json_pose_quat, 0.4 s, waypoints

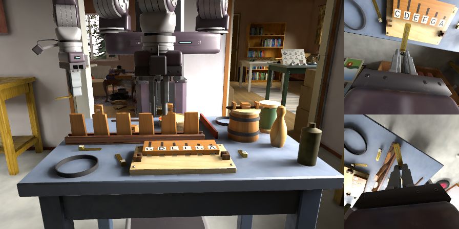R 252 -301 159, 1 0 -100, -82 -57 -1, 11. L 529 -50 166, 0 -1 -100, 9 100 0, 11. Base. Camera 1037 -78 299, -96 10 -28, 11 99 -1
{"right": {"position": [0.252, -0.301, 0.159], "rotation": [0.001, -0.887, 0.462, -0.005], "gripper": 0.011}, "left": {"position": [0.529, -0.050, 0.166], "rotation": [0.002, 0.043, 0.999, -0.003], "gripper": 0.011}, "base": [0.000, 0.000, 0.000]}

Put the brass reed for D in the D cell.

{"right": {"position": [0.253, -0.301, 0.159], "rotation": [0.000, -0.887, 0.461, -0.005], "gripper": 0.000}, "left": {"position": [0.536, -0.048, 0.057], "gripper": 0.000}}
